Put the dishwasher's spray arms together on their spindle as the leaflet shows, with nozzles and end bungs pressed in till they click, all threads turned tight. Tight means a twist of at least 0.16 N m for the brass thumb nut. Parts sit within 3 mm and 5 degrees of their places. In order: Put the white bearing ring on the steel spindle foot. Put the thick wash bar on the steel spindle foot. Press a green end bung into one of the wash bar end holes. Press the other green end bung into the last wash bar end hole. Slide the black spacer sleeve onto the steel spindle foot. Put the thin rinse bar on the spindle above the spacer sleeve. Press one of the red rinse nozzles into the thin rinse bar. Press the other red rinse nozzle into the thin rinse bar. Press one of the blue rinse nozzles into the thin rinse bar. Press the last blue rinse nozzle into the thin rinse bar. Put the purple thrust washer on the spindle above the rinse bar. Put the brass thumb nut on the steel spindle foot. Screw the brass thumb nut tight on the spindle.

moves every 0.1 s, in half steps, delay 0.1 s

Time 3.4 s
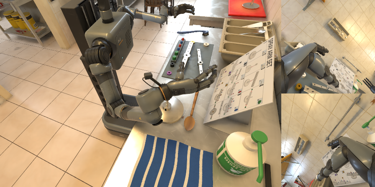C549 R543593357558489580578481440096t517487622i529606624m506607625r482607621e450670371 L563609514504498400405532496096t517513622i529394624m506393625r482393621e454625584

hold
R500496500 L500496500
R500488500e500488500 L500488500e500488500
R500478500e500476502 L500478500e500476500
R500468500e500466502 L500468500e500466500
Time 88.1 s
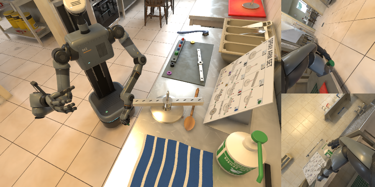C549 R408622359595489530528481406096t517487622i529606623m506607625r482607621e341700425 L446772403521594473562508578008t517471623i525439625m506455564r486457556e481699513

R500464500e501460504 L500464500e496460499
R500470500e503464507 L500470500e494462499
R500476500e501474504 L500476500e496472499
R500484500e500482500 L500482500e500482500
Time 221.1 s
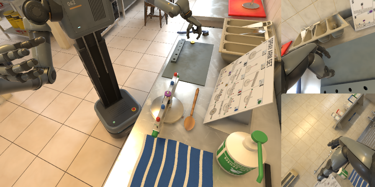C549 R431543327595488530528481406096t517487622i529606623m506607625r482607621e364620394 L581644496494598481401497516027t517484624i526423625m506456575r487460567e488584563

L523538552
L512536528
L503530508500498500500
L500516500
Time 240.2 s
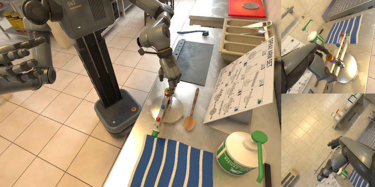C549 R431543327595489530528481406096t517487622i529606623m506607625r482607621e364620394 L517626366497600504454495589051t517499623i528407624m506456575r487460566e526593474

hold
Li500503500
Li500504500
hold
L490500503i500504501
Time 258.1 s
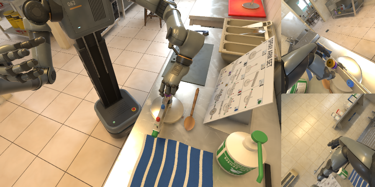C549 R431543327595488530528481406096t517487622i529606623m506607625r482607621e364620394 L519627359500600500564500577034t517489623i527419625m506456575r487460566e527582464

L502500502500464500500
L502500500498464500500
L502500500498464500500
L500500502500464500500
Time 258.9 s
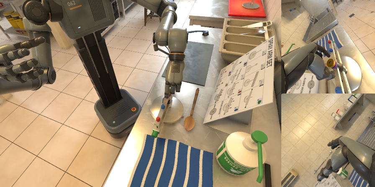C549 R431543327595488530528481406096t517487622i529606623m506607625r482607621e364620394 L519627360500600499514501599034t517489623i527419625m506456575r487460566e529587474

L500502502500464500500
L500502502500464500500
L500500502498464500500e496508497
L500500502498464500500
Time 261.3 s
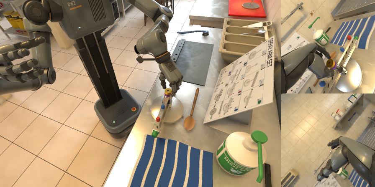C549 R431543327595488530528481406096t517487622i529606623m506607625r482607621e364620394 L519627360500600498439501579022t517481623i526428625m506456575r487460566e523594469

Lt500496500i500504500
Li500504500
Lt500497500i500499500
Lt500497500
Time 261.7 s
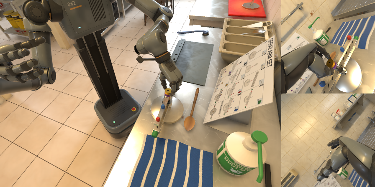C549 R431543327595488530528481406096t517487622i529606623m506607625r482607621e364620394 L519627360500600498439501579016t517477623i525432625m506456575r487460566e523594469

Lt500496500
Lt500495499i499507499
Lt501482495i498520494m500500497r500499498
Lt502479494i498522493r500500497
Lt502481494i498520493m500500497r500500497
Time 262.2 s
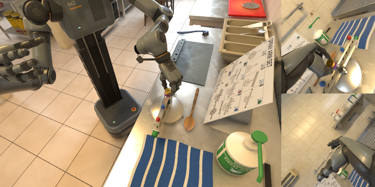C549 R431543327595488530528481406096t517487622i529606623m506607625r482607621e364620394 L519627360500600498439501579012t516474623i525434625m506456573r487459565e523594469

Lt503478494i498521493m500500497r500500497
Lt504475492i498524490m500500497r500500497
Lt505471490i498528488m500500497r500500497
L502498500500502500500t505466486i497533484m500500497r500500497
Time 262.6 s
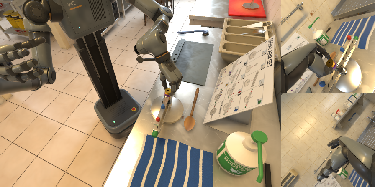C549 R431543327595488530528481406096t517487622i529606623m506607625r482607621e364620394 L519627360500600498439501579011t516473623i525434625m506456569r487460561e523594469

L502498500500516500500t506464485i497535483m500500497
L502498500500530500500m500500497r500499498
L502498498500536500500m500500497r500499498
L500500500500500500500
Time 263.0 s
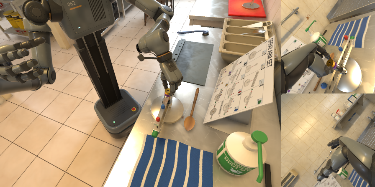C549 R431543327595488530528481406096t517487622i529606623m506607625r482607621e364620394 L519627360500600499451501587011t517473623i525435625m506456566r487459558e524594471

L500500502
Lm500499499r500499499
hold
hold
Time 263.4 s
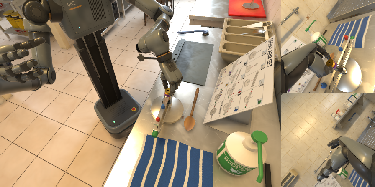C549 R431543327595488530528481406096t517487622i529606623m506607625r482607621e364620394 L519627360500600499448501585011t516473623i525435625m506456564r487458557e524594471

L502500500500502500500
L502500500500506500500
L502498500500512500500
hold
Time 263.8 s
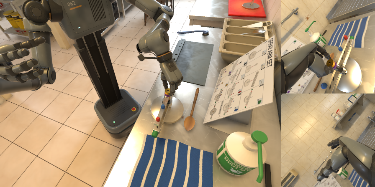C549 R431543327595488530528481406096t517487622i529606623m506607625r482607621e364620394 L519627360500600499450501587012t517473623i525435625m506455563r486458557e524594471

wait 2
Lt503472490i498527488
Lt501490498i499510498
Lt500501500i500499500
Lt500501500i500499500
Lt499501500i500499500
Lt499501500i500499500
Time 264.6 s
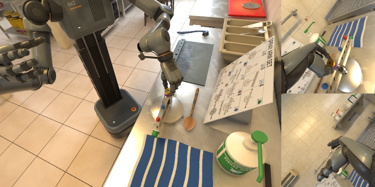C549 R431543327595489530528481406096t517487622i529606623m506607625r482607621e364620394 L519627360500600499452501588016t518476624i525432625m506455563r486458557e525593471

Lt500505500i501495500m500500502r500501502
Lt500510499i501490499m500501506r500501505
Lt500508500i501493500m500502507r500502506
Lt499504500m500501507r500501506
L500498500m500500505r500501505
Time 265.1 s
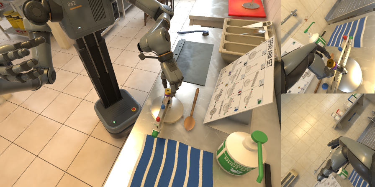C549 R431543327595489530528481406096t517487622i529606623m506607625r482607621e364620394 L519627360500600499452501588027t517484623i526424625m506457569r487459561e525593471

L500482502t500499500m500499504
L497462508r500500502
L491446523
L484438538
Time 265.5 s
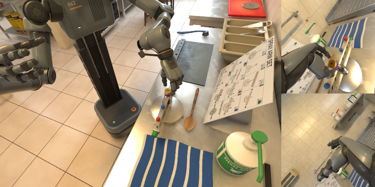C549 R431543327595489530528481406096t517487622i529606623m506607625r482607621e364620394 L519623361500600499453502588028t517484623i526423625m506456574r487460566e526592472

L483440544
L484448540e515482520
L488462529
L493476517
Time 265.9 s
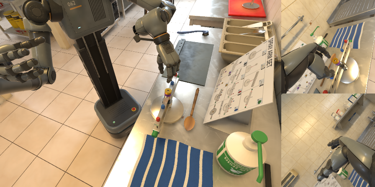C549 R431543328595488530528481406096t517487622i529606623m506607625r482607621e364620394 L516610369500600498452502588028t517484623i526423625m506456575r487460566e529589476

L497488510
hold
hold
hold
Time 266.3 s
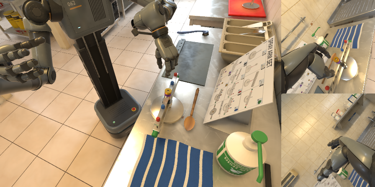C549 R431543327595488530528481406096t517487622i529606623m506607625r482607621e364620394 L515607372500600499452501588028t517484623i526423625m506456575r487460566e530588477

hold
hold
L498500498
hold
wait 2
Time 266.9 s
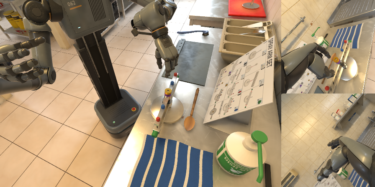C549 R431543327595488530528481406096t517487622i529606623m506607625r482607621e364620394 L514607372500600499452501588028t517484623i526423625m506456575r487460566e529588477

hold
hold
hold
hold
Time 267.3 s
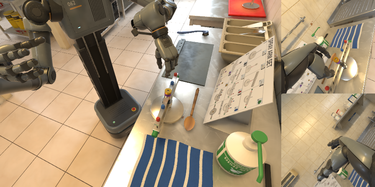C549 R431543327595489530528481406096t517487622i529606623m506607625r482607621e364620394 L514607372500600499452501588028t517484623i526423625m506456575r487460566e529588477

hold
hold
hold
hold
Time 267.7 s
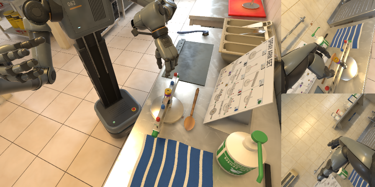C549 R431543327595489530528481406096t517487622i529606623m506607625r482607621e364620394 L514607372500600499452501588028t517484623i526423625m506456575r487460566e529588477

done
